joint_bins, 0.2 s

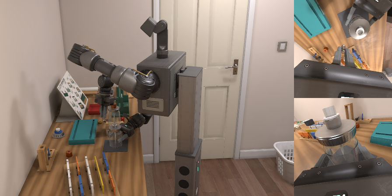R joints 36 28 -111 111 34 -16 -150, 336 59 57, 41 88 -24, 91 -42 0, 79. L joints 111 -1 -115 123 -70 8 106, 389 87 212, 5 20 -98, -97 23 -1, 12. Torso joints 851. Base. Camera -464 1656 1016, 32 -87 -37, -94 -34 -1

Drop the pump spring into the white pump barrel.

128 128 128 128 128 128 128 165 124 112 136 137 127 127 161 23 128 128 128 128
